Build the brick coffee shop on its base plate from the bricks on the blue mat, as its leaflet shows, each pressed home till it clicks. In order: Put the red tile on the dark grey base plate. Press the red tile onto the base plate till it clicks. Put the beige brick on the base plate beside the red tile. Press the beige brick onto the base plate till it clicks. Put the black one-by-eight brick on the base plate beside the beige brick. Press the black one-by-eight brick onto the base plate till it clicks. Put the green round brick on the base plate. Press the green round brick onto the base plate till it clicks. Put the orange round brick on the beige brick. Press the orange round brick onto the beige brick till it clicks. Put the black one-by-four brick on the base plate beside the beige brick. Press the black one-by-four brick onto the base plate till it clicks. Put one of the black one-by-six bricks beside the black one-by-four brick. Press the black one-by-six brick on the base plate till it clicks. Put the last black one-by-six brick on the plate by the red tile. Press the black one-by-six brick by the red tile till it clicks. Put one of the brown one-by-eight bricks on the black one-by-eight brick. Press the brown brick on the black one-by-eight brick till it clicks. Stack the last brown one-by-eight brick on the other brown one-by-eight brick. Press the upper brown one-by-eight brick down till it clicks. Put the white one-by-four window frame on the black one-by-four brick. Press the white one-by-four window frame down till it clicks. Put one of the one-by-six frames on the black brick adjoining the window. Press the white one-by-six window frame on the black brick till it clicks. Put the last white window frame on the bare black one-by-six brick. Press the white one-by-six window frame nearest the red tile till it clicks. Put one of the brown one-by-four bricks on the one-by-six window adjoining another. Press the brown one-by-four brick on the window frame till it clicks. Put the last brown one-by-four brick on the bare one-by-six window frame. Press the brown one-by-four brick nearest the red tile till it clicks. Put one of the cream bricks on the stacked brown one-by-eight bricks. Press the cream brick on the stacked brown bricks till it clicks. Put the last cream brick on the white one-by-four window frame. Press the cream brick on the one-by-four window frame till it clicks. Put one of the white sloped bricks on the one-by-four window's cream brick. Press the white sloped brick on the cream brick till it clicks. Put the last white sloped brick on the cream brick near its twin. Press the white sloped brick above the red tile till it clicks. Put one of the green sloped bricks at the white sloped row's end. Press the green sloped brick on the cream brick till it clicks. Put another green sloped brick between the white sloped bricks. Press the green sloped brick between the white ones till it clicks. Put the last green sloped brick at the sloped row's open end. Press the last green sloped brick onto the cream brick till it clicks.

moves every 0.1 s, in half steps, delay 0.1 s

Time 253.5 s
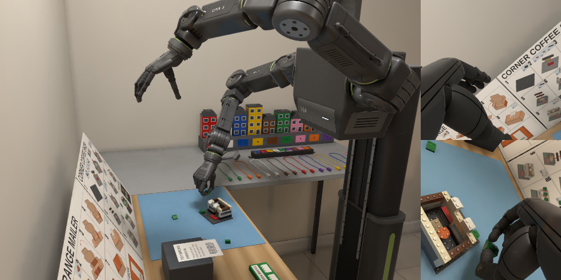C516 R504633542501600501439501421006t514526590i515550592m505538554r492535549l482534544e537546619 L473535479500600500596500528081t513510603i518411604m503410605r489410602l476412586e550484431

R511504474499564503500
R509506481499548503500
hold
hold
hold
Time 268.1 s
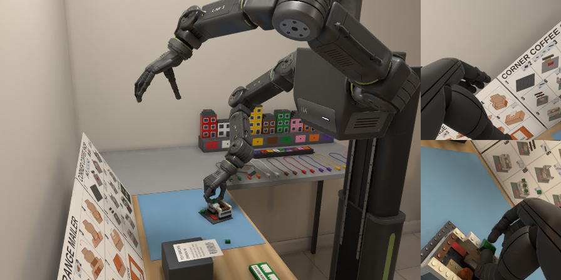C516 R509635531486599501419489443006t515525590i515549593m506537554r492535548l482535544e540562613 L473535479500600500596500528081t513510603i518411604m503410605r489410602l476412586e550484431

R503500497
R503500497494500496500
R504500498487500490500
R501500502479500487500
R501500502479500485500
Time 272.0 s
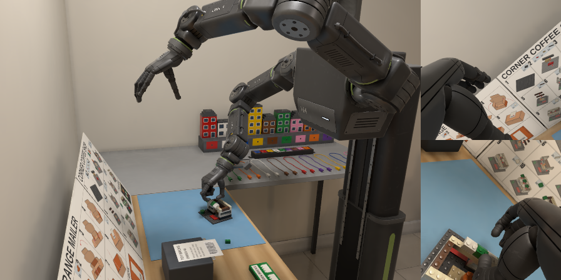C516 R509633531498599488415492448014t514520591i514558591m506536562r492534555l482533550e541559616 L473535479500600500596500528081t513510603i518411604m503410605r489410602l476412586e550484431

R504496500513498499500i501495500
R505498502512498497500
R504498500510498498500t500502500i500495500
R504500500510500498500t500503500i500495500
R504500500508500499500i500495500
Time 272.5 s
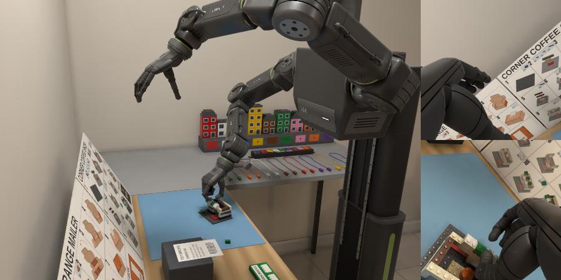C516 R510633531500600496415498447005t514526591i515550591m506536562r492534555l482533550e538559614 L473535479500600500596500528081t513510603i518411604m503410605r489410602l476412586e550484431

R504506500506500499500t501503500i501495500
R504512500t501503500i501495500
R504518500t500504500
R504518498t500504500
R504514498t500505499
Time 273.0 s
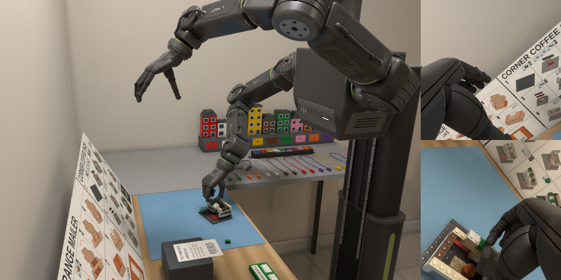C516 R510635532500600500415500447000t515530591i516543591m506536562r492534555l482533550e538560613 L473535479500600500596500528081t513510603i518411604m503410605r489410602l476412586e550484431

R504512498t500504500
R504506500t500500499
R504500498t501502498i500498500m500500498r500500499l500500499
R502494499m500500497r500500497l500500498
R502486499
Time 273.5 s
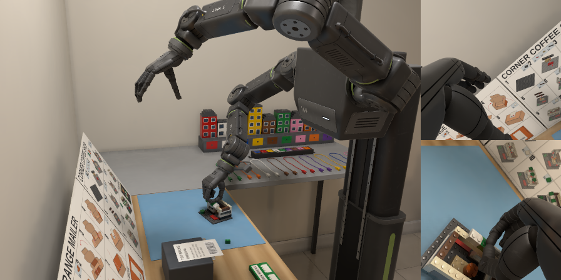C516 R510635532500600499415500447000t514532590i517542590m506537562r492534555l482533550e538560613 L474535479500600500596500528081t513510603i518411604m503410605r489410602l476412586e549484431

R502482499t500503499m500500497l501500498
Rm500500497r500500498l501500498
hold
Rm500500498r499501498l500500498
Rt501503499i500498499l500501499
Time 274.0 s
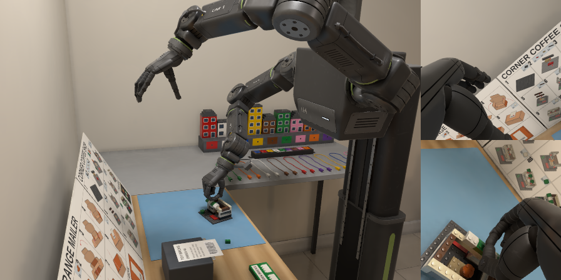C516 R510633532500600500415500447000t514532590i516541590m506537557r492534551l483533547e538559614 L474535479500600500596500528081t513510603i518411604m503410605r489410602l476412586e550484431

Rl500501499
R503498497500498500500
R506494482500488500500t500499500i499503501m500500501r500500501l500500501
R510492463501476502500t499491501i498513501m499501503r500500502l500500502
R514490442501462502500t499486501i497519501m499500504l500500503e468502470
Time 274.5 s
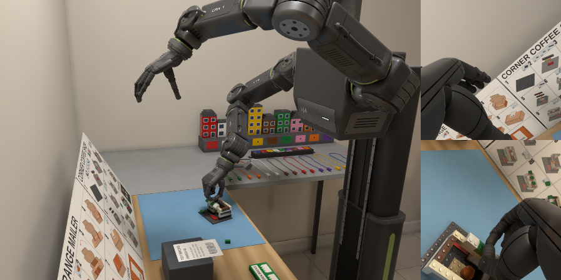C516 R510633530500600500417500444000t514532590i516543591m506537557r491535551l482534546e538559613 L473535479500600500596500528081t513510603i518411604m503410605r489410602l476412586e550484431

R517492428500450500500t499487500i498517500m500501503r500500502
R518494420500444500500t500492500m500500502
R519498418500442500500m500500503r500500502l500500501
R521502415500442500500m500499502
R521506415500442500500t500499500
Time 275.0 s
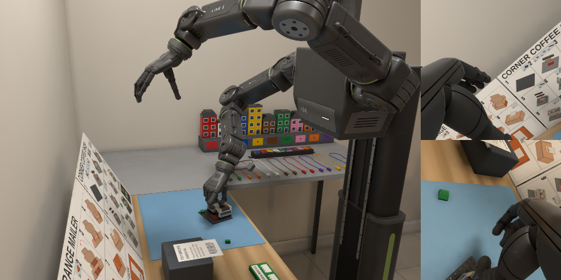C516 R514632515500600500443500418019t514518591i514562591m505537562r491535554l482534549e530560606 L473535479500600500596500528081t513510603i518411604m503410605r489410602l476412586e549484431

R521510415500442500500r500500501
R519514416500442500500
R519524418500444500500
R519536422500446500500r500499501
R515548439500458500500e459494409
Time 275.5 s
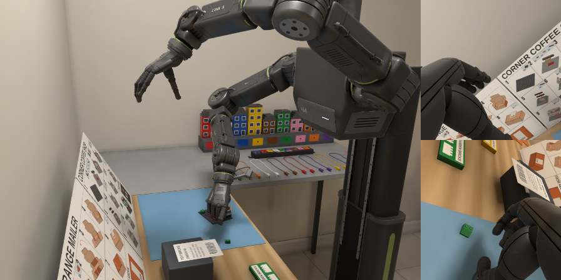C516 R517636498500600500482500402020t514517591i514562591m505536562r491535555l482534549e519560590 L473535479500600500596500528081t513510603i518411604m503410605r489410602l476412586e549484431

R510552457500470500500
R506540478
hold
hold
hold
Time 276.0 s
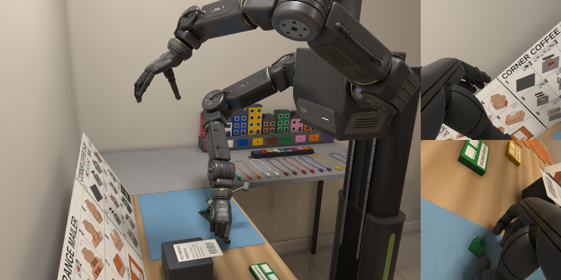C516 R519644490500600500499500400020t514517591i514562591m505536562r491534555l482534549e514560576 L473535479500600500596500528081t513510603i518411604m503410605r489410602l476412586e550484431

hold
R502498499
R506506499t501505500i501495500l501499501
R515516500
R519522503
R516520502i500496501
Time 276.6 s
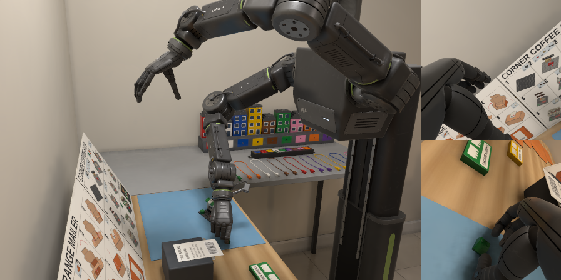C516 R520645490500600500499500400014t514521591i515558591m505536562r491534556l482533550e515561576 L473535479500600500596500528081t513510603i518411604m503410605r489410602l476412586e550484431

R507512501t500501500i500496501
Rt500502500i500495500
R502502499t500503500i501494500
Rt500503500i501494500
Rt500503500i501495500
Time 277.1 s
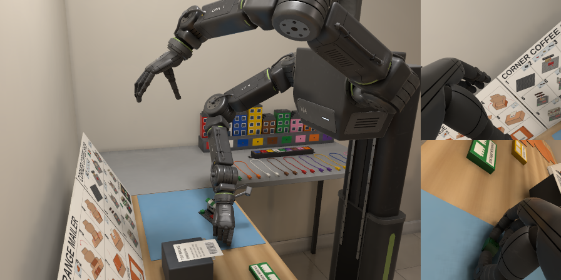C516 R521648491500600500499500400007t515524591i515551592m505536562r491534556l482533550e516564576 L473535479500600500596500528081t513510603i518411604m503410605r489410602l476412586e550484431

Rt500500499i501495500
Rt500501499i500498499
Rt500503498i500496497m500500498r500500498l500500498
R503502501i500497497m500500497
Rr500500497
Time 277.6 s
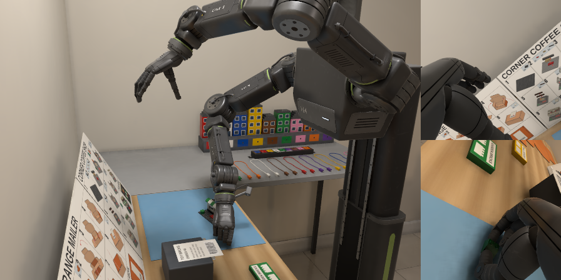C516 R521648491500600500499500400006t514525590i515549592m505536561r492534554l482533549e516564576 L473535479500600500596500528081t513510603i518411604m503410605r489410602l476412586e550484431

Rm500500497l501500498
Rm500500497r500500498
Rr500500498l501500498
Rm500500497r500500498l500500498
R502496499498498501500
R500476504500490500500r500501498
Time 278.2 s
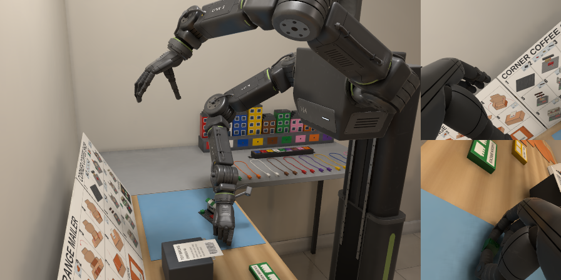C516 R521648491500600500499500400005t514525590i515550592m505536557r492533551l483533546e516564576 L473535479500600500596500528081t513510603i518411604m503410605r489410602l476412586e550484431

R500452511500478500500
R502442519500462500500m500501499l500501499
R504446524499450498500
R495460528501450502500e450382443
R488472529503456501500r500501499l500501499e480442489
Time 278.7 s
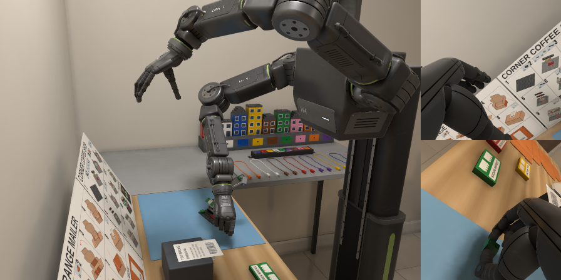C516 R522640493500600499518499402006t515525591i515549592m505537554r492534549l482534545e509551574 L473535479500600500596500528081t513510603i518411604m503410605r489410602l476412586e550484431

R491480525501460502500e505500528
R500482522499462498500e516528543
R503484523499458498500
R499484529499448498500
R498484536500434500500
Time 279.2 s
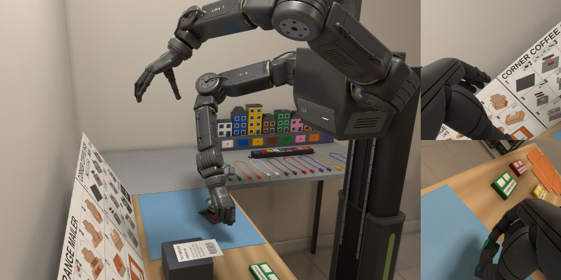C516 R519635499499600500546500411006t515525591i515549592m505537554r492535549l482535544e508546576 L473535479500600500596500528081t513510603i518411604m503410605r489410602l476412586e550484431

R496486541500426500500
R494488542500422500500e501508491
R495490544500420500500e496502480
R493492544500420500500e491494473
R493494544500420500500
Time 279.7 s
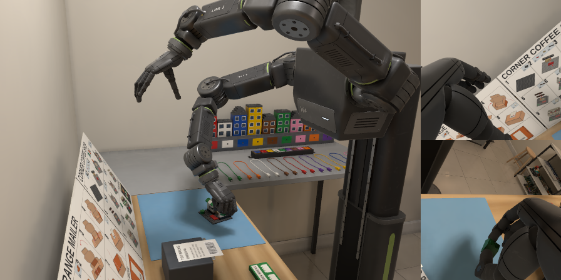C516 R518633507500600499584500445006t515525591i515549592m505537554r492535549l482535544e509549578 L473535479500600500596500528081t513510603i518411604m503410605r489410602l476412586e550484431

R492498543503420501500
R495500544503420501500e488486462
R495502544503420501500e489486459
R493502544501420502500e487480460
R492504543501422502500e488478455
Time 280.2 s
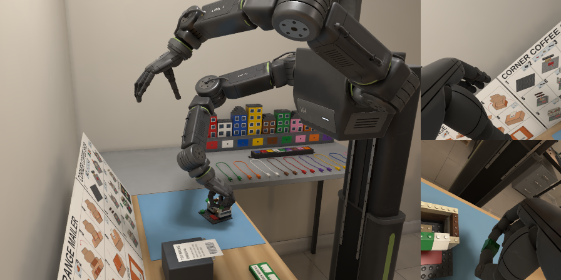C516 R517632516501600499600499500006t515525591i515549592m505537554r492535549l482535544e507546572 L473535479500600500596500528081t513510603i518411604m503410605r489410602l476412586e550484431

R492506538501430502500e488480457
R495506530503444501500
R497506519503466501500
hold
R501500502501494502500
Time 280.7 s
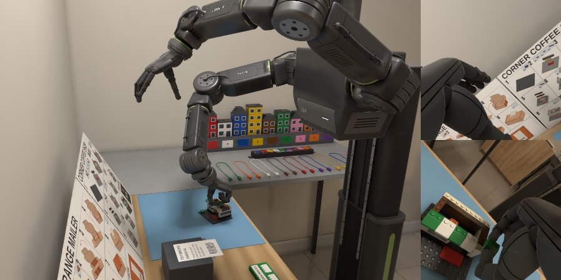C516 R515634523501600499589499545006t515525591i515549592m505537554r492535549l482535544e505543566 L473535479500600500596500528081t513510603i518411604m503410605r489410602l476412586e550484431

hold
hold
hold
R503500501498498510500
R503504501494496518500
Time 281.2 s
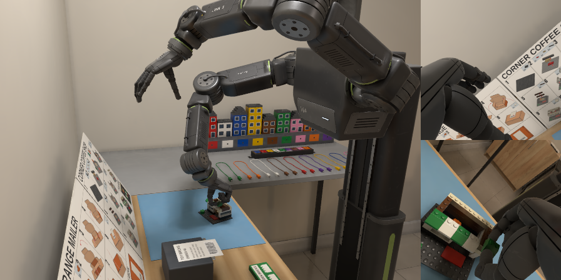C516 R515634524500600500588500547006t515525591i515549592m505537554r492535549l482535544e505543565 L473535479500600500596500528081t513510603i518411604m503410605r489410602l476412586e550484431

R503508501494496518500
R503512501
R503512501
R501510502
R503508501
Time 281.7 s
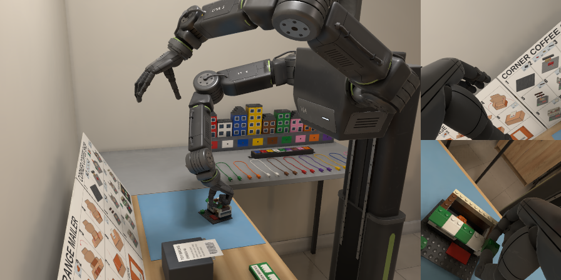C516 R515636524492600497587509549006t515525591i515549592m505537554r492535549l482535544e505542566 L473535479500600500596500528081t513510603i518411604m503410605r489410602l476412586e550484431

hold
R503502501
R502502499
hold
R502500499
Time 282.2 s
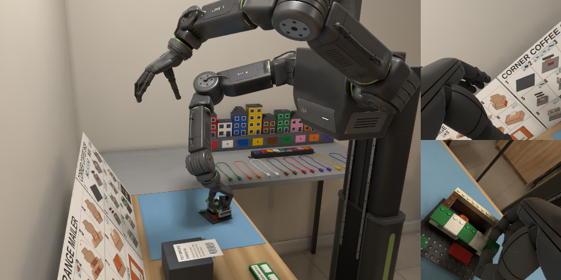C516 R515637524492600497587509549006t515525591i515549591m505537554r492535549l482535544e506543566 L473535479500600500596500528081t513510603i518411604m503410605r489410602l476412586e550484431

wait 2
R503498501
R503496501
hold
R502498499
R502500499
R502502499
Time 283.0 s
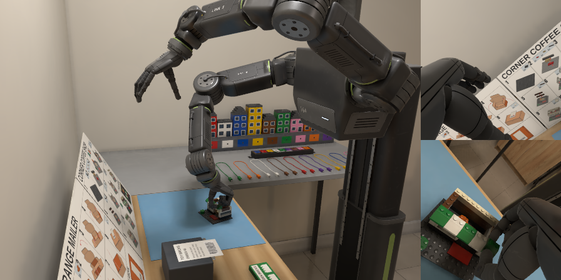C516 R515637524492600497587509549006t515525591i515549591m505537554r492535549l482535544e506543566 L473535479500600500596500528081t513510603i518411604m503410605r489410602l476412586e550484431

hold
hold
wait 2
Ri501497499
R502500499t500501500i500499500
Rt500499500i500501500
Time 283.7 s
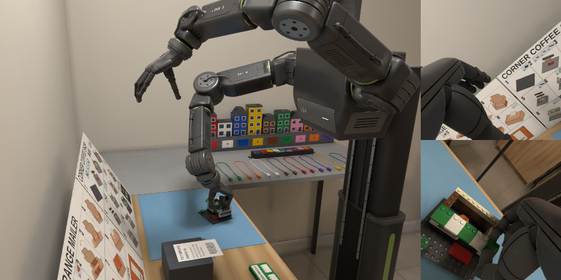C516 R515637524492600497587509549006t515525591i515549591m505537554r492535549l482535544e506543566 L473535479500600500596500528081t513510603i518411604m503410605r489410602l476412586e550484431

R502498499t500498500
R502496499t500497500i500503500
R502492499t500497500
R503482501t499495500i499508500m500500502r500500501l500500501
R503474501t500497500m500499504l500499503
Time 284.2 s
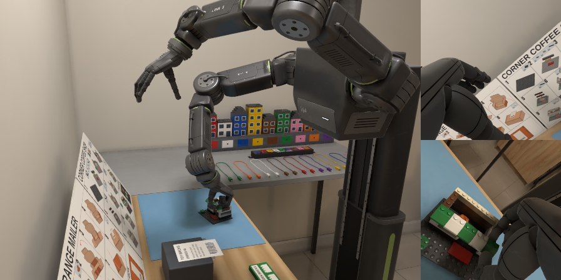C516 R515637524492600497587509549010t515522591i515552592m505537554r492535549l482535544e506543566 L473535479500600500596500528081t513510603i518411604m503410605r489410602l476412586e550484431

R503476501t500499500m500499506r500498503
Rm500500505r500498503
Rm500500504r500498503l500500501
R502498499r500500502l500500501
Rr500501503l501499503
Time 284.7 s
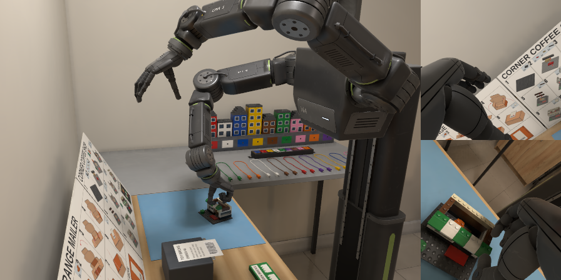C516 R515633524492600497587509549015t514520591i514558592m505537561r492533552l482534547e505541568 L473535479500600500596500528081t513510603i518411604m503410605r489410602l476412586e550484431

Rl501499503
R502498499501500497500t500505500i500495500
R504496498502498495500r500500501e498498486
R504496498501496493500i500495500
R504498498501494493500i501495500
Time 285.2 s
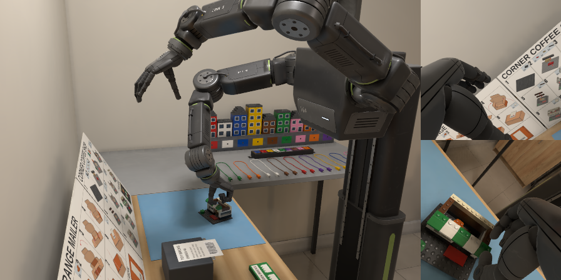C516 R515633524494600498587507549009t514524591i515555592m505536562r492534555l482533550e505541567 L473535479500600500596500528081t513510603i518411604m503410605r489410602l476412586e550484431

R503498497503494492500t500501500i501495500
R503498497504494494500t500502500i501495500
R504498498504496494500t500503500i500495500
R504502498502496495500t500503500i500495500
R504506500t500503500i500495500
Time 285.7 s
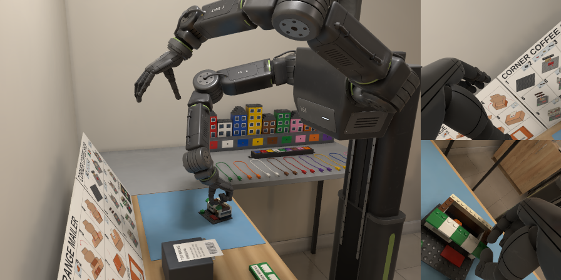C516 R515633524499600499585501553003t515527591i515548592m505536562r492534555l482533550e505541565 L473535479500600500596500528081t513510603i518411604m503410605r489410602l476412586e550484431

R504514500t500504500i501495500
R503518501t500504500
R502518499t500504500
R502516499t500505500
Rt500502498i500499500
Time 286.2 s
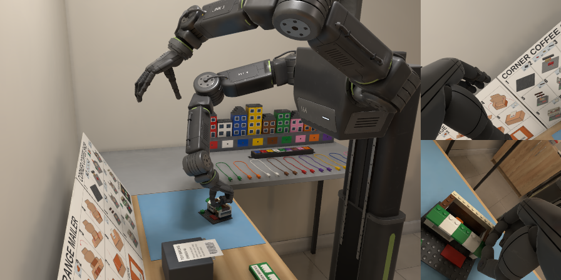C516 R516635524500600500584500554000t514531591i517541590m505536562r492534555l482533550e505543563 L474535479500600500596500528081t513510603i518411604m503410605r489410602l476412586e550484431

R500510500t500503498i500497500m500500498r500500498l500500498
R500502500i500497500m500500497
R500492500r500500497
R500486500m500500497l500500498
R500484500m500500497r500500498
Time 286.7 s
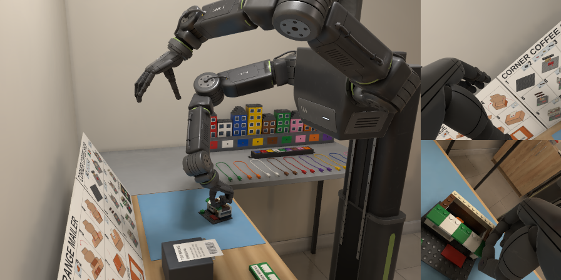C516 R516635524500600500584500554000t514531590i516541590m506537559r492534553l482533548e506544563 L473536479500600500596500528081t513510603i518411604m503410605r489410602l476412586e549484431

Rt501504499r500500498l500501498
Rm500500498
Rr500501498
R502498499l500501499
Rt500503499i500499499
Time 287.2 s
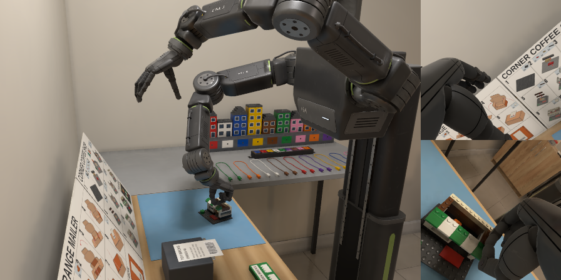C516 R516633524500600500584500554000t514532591i516541591m506537556r492534550l482534546e505542564 L474535479500600500596500528081t513510603i518411604m503410605r489410602l476412586e550484431

R502494499t500502499i500499500
R503472501t500494507i498508508m500500502r499500501l500500501e492470492
R502442504t500476514i496529515m500499503r500500504e488444498
R501410513t495464512i495544511m500500506r500499503l501498503e489418520
R502388525t500465506i498536505r500500502l501498503e494402531 Le498504501
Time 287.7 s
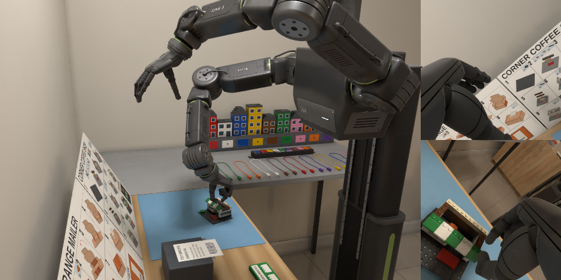C516 R515628524500600500584500554016t514519601i513558604m506536558r492534552l482534546e504538564 L473535479500600500596500528081t513510603i518411604m503410605r489410602l476412586e550484431

R501382548t500478500i501521499r500500502l500499503e503398553
R501390569t501489498i501508498e512410575
R499416594i501503499r500500502e523434595
R499446609l500500501e532456606
R498478607e532476591
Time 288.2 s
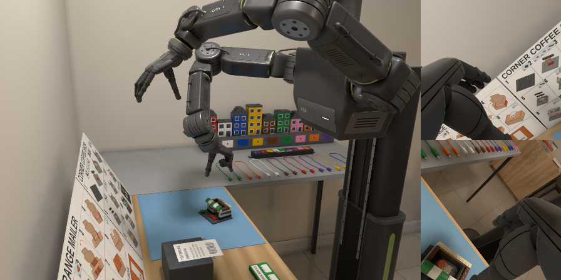C516 R515606537499600499584501554060t513490603i513587605m506537562r492534555l482533549e505519577 L474535479500600500596500528081t513510603i518411604m503410605r489410602l476412586e550484431

R500500591
R501508558
hold
hold
hold
